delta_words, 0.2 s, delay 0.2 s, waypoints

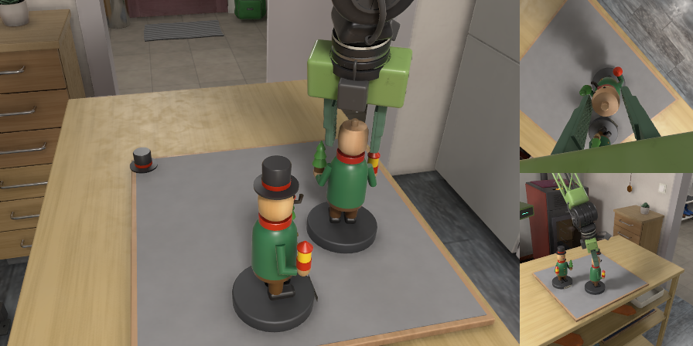R 124 336 561, 8 97 23, 95 -1 -31, 48. Camera 1319, 0 56 83, 100 0 0

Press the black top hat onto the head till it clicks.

R up 9 tipleft 1
